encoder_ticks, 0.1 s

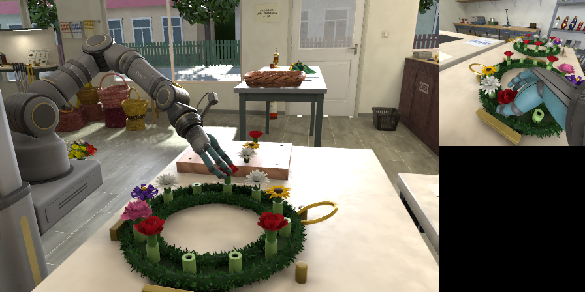R joints 19 57 -79 117 40 14 85, 5 -497 50, 4 -68 -73, -100 -5 0, 44, tips 13 9 105, 18 66 106, 3 67 106. Torso joints 522. Base. Camera -664 -597 317, 94 16 -31, 16 -99 -3
2268,2696,1150,3382,2498,2210,3010,44,13,9,105,18,66,106,3,67,106,522,0,0,2048

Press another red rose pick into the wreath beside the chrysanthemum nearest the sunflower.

2245,2676,1105,3376,2479,2243,2997,55,13,2,104,18,74,105,3,75,105,522,0,0,2048
